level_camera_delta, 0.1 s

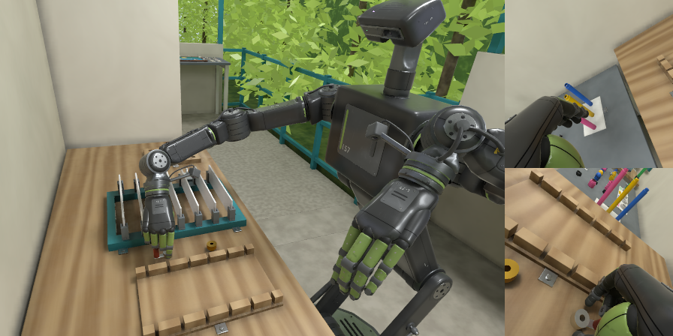R -184 567 671, 1 100 -1, 30 -1 -95, 21, tips 15 22 125, 15 72 125, 6 44 74, -10 40 66, -22 39 59. L 192 328 375, 0 100 0, 81 0 59, 96, tips 15 12 123, 21 -106 124, 4 -106 125, -13 -107 122, -28 -104 102. Base. Camera 1434, 3 43 90, 100 -7 0

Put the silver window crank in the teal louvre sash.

R500511500500500500501t500500500i500500500m500500500r500500500l500500500 L500500500
